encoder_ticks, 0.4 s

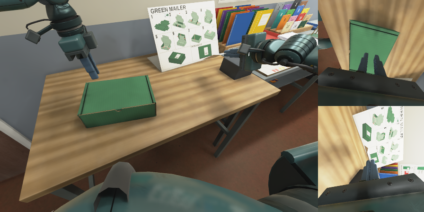R joints 127 91 -126 115 -120 30 -55, 537 -407 163, 90 13 -41, 41 4 91, 0. L joints 115 23 -107 76 119 -85 -42, 522 92 160, -2 -12 -99, 100 -3 -2, 18. Torso joints 268. Base. Head -14 46. Camera 107 -20 397, 67 -17 -72, -24 -97 0
3492,3078,618,3352,681,2386,1417,0,3359,2310,829,2915,3405,1080,1567,18,268,0,0,2048,1888,2573

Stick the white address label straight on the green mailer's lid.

3439,2947,652,3490,424,2538,1805,0,3351,2287,840,2819,3417,1054,1507,18,267,0,0,2048,1889,2572
